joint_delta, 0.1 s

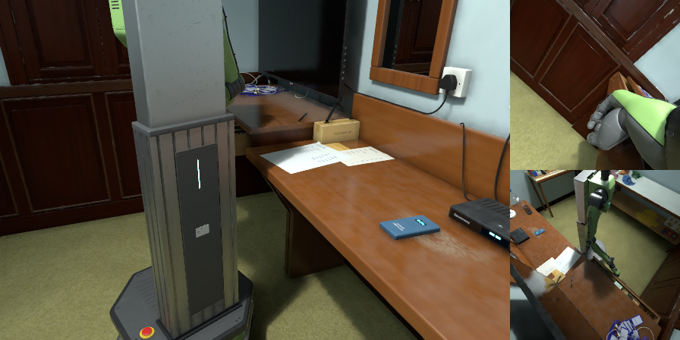R joints 0 24 68 -24 22, 488 -406 698, 16 -19 -97, 95 -24 20, 6, tips 15 36 125, 24 57 125, 6 57 126, -11 40 65. Torso joints 758. Base. Camera -1000 463 1226, 72 -58 -39, -63 -78 0

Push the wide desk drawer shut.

R488537476526547499t500500500i500499501m500499500r501499499 B500500500
